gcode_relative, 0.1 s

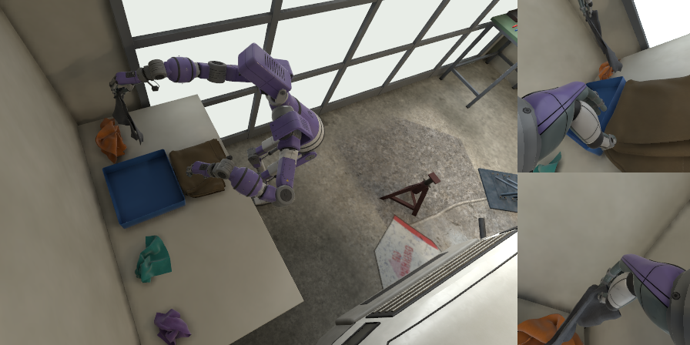R 842 -93 368, 51 1 -86, 86 2 51, 1, tips 15 43 122, 22 59 125, 4 59 125, -13 55 122. L 526 265 164, 15 -8 -99, -85 50 -17, 51, tips 15 -14 124, 21 -80 126, 4 -80 126, -12 -81 122. Base. Camera 562 938 1469, -22 -43 -87, -97 21 15

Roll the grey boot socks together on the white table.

T1 G91 G1 X-5.2 Y-0.4 Z-11.8 A0.0 B0.9 C-0.2 S0.0
T2 G91 G1 X0.0 Y0.0 Z0.0 A0.0 B0.0 C0.0 S51.7
